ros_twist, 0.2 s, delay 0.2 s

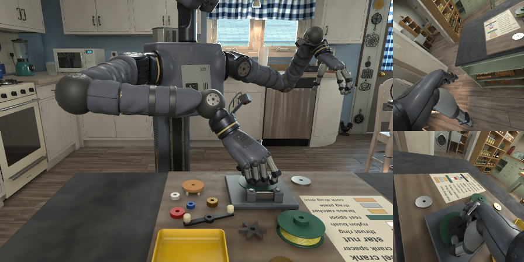R 553 -79 43, -4 29 -96, 99 13 0, 34, tips 15 13 110, 15 80 110, 7 44 74, -10 41 66, -21 39 60. L 378 425 212, 0 0 -100, -100 0 0, 96, tips 15 12 123, 21 -106 124, 4 -106 125, -13 -107 122, -28 -104 102. Base. Camera 989 -514 344, -83 49 -28, 51 86 0

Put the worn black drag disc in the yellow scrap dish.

right_twist: {linear: {x: 0.000, y: 0.000, z: 0.007}, angular: {x: 0.00, y: 0.00, z: 0.00}}
right_gripper: {position: 0.016}
right_thumb: {thumb_x: -0.001, thumb_y: -0.002, thumb_z: 0.006}
right_index: {index_x: -0.002, index_y: 0.009, index_z: 0.004}
right_middle: {middle_x: 0.000, middle_y: 0.000, middle_z: 0.000}
right_ring: {ring_x: 0.000, ring_y: 0.000, ring_z: 0.000}
right_little: {little_x: 0.000, little_y: 0.000, little_z: 0.000}
left_twist: {linear: {x: 0.000, y: 0.000, z: 0.000}, angular: {x: 0.00, y: 0.00, z: 0.00}}
left_gripper: {position: 0.096}
left_thumb: {thumb_x: 0.000, thumb_y: 0.000, thumb_z: 0.000}
left_index: {index_x: 0.000, index_y: 0.000, index_z: 0.000}
left_middle: {middle_x: 0.000, middle_y: 0.000, middle_z: 0.000}
left_ring: {ring_x: 0.000, ring_y: 0.000, ring_z: 0.000}
left_little: {little_x: 0.000, little_y: 0.000, little_z: 0.000}
cmd_vel: {linear: {x: 0.000, y: 0.000}, angular: {z: 0.00}}
